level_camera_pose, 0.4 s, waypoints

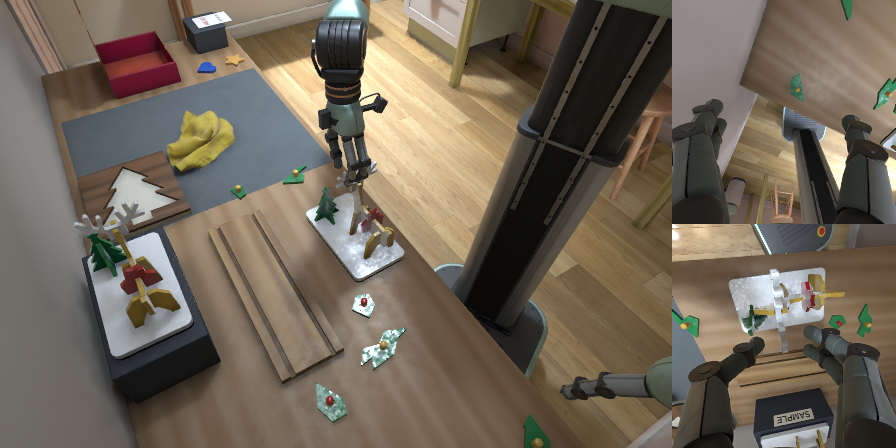R 20 571 617, 5 99 -14, 47 -14 -87, 43, tips 0 -31 146, 12 29 147, -12 29 147. L 339 515 137, 0 100 0, -81 0 58, 126, tips 0 75 145, 12 -74 147, -12 -74 147. Base. Camera 762, 0 76 64, 100 0 0
R505643404505599486547486413043t500500500i500500500m500500500 L585629284500600500419500558126t500500500i500500500m500500500 B500500500

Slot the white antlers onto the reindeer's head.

R505631404505599486547486413045t500499500i500502500m500502500
